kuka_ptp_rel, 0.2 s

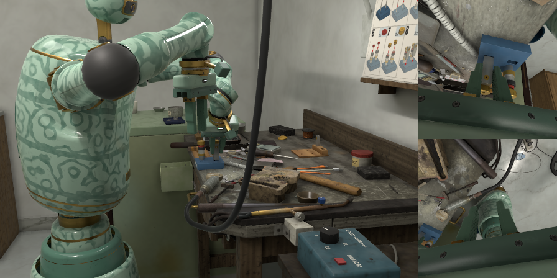R joints 120 65 -83 131 -116 126 55, 386 -260 197, 1 -1 -100, -51 -86 0, 32. L joints 109 7 -106 98 -129 131 -39, 430 75 61, -8 49 -87, -99 -16 1, 17. Torso joints 217. Base. Camera 431 -1193 376, -2 98 -22, 100 1 -2

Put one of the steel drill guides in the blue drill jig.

L: PTP_REL {A1 -0.43, A2 -0.12, A3 -0.20, A4 -0.21, A5 -0.19, A6 -0.32, A7 0.20}
L: GRIP(8.6)
